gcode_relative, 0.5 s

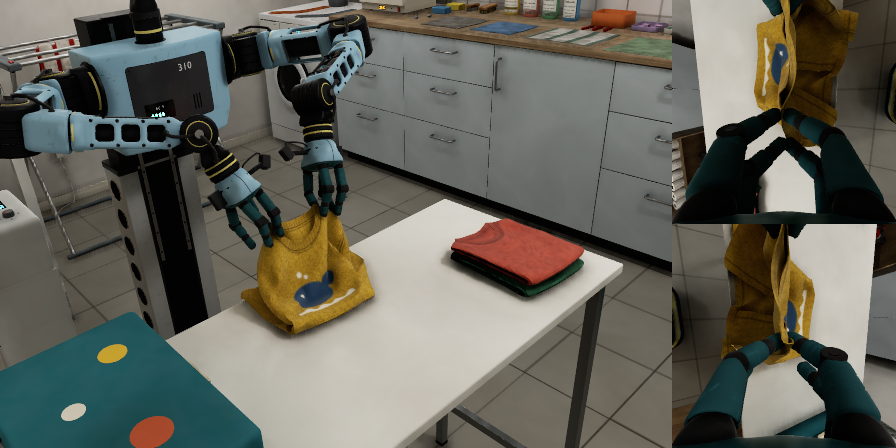R 557 -74 142, 41 26 -87, 90 -1 43, 0, tips 19 -4 131, 19 8 133, -19 23 131, -19 -44 131. L 558 71 143, 41 -26 -87, -90 0 -43, 0, tips 19 6 132, 19 -10 133, -19 -3 132, -19 7 132. Base. Camera 1421 -610 688, -69 56 -47, 65 75 -6

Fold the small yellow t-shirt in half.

T1 G91 G1 X1.3 Y0.1 Z-0.8
T2 G91 G1 X1.6 Y0.1 Z-1.0 A0.0 B0.0 C0.0 S0.6
T2 M100 (thumb) 0.0 -2.9 -2.9
T2 M100 (index) 0.0 4.1 -4.0
T2 M100 (middle) 0.0 4.0 -4.0
T2 M100 (ring) 0.0 -5.0 -4.0
M100 (base) 83.1 -1.7 0.0
